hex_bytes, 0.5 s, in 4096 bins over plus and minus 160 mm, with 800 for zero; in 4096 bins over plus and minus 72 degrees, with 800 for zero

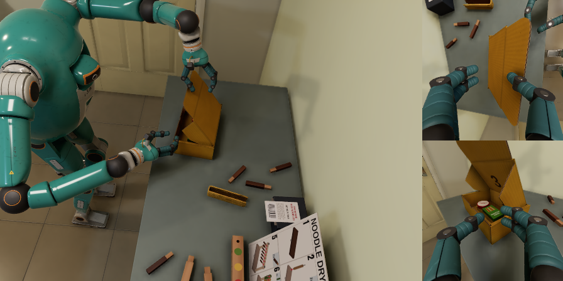R -51 989 803, 68 17 71, 73 -2 -69, 28, tips 0 -23 145, 12 22 147, -12 22 146. L 48 841 921, 27 93 -25, -94 31 16, 50, tips 0 34 146, 12 -33 147, -12 -33 146. Base. Camera 1956, 8 77 63, 100 -10 0

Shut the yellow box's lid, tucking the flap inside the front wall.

7F17A38C77F780F81EC718008008008008008008008008008008008008008008009A7800800800800800800800800800800800800
